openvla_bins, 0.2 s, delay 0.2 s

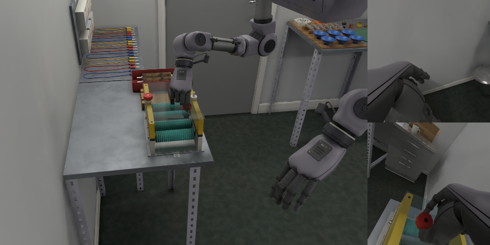R 8 -64 1239, -2 81 58, -10 58 -81, 16, tips 14 24 124, 22 67 126, 5 44 72, -11 40 64, -27 37 58. L 255 147 754, -2 81 58, 88 -25 39, 96, tips 15 12 123, 26 -105 124, 5 -106 125, -16 -106 122, -40 -102 103. Base. Camera 836, 2 -81 -58

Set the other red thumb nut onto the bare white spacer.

132 113 131 128 113 118 3 128 129 129 128 127 128 128 128 127 128 128 127 128 128 127 128 128 128 128 128 128 255 128 128 128 128 128 128 128 128 128 128 128 128 128 128 128 128 128 128
